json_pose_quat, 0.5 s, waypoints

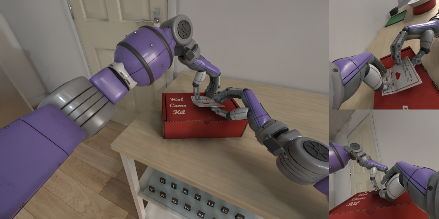R 598 -92 869, 53 76 -37, 74 -21 64, 18, tips 13 30 123, 20 63 125, 4 62 125, -13 63 121. L 668 -67 851, -4 -3 -100, -41 91 -1, 31, tips 15 -24 125, 21 -70 125, 4 -69 125, -13 -71 122. Base. Camera 230 12 1104, 80 11 -60, 13 -99 0
{"right": {"position": [0.598, -0.092, 0.869], "rotation": [0.055, -0.542, -0.627, -0.557], "gripper": 0.018, "thumb": [0.013, 0.030, 0.123], "index": [0.020, 0.063, 0.125], "middle": [0.004, 0.062, 0.125], "ring": [-0.013, 0.063, 0.121]}, "left": {"position": [0.668, -0.067, 0.851], "rotation": [0.021, 0.210, -0.977, 0.010], "gripper": 0.031, "thumb": [0.015, -0.024, 0.125], "index": [0.021, -0.070, 0.125], "middle": [0.004, -0.069, 0.125], "ring": [-0.013, -0.071, 0.122]}, "base": [0.000, 0.000, 0.000]}

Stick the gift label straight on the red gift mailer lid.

{"right": {"position": [0.587, -0.097, 0.872], "rotation": [0.056, -0.541, -0.627, -0.557], "gripper": 0.022, "thumb": [0.017, 0.027, 0.125], "index": [0.021, 0.063, 0.125], "middle": [0.004, 0.063, 0.125], "ring": [-0.012, 0.063, 0.121]}, "left": {"position": [0.668, -0.065, 0.847], "rotation": [0.024, 0.211, -0.977, 0.007], "index": [0.021, -0.069, 0.125], "middle": [0.004, -0.071, 0.127]}}
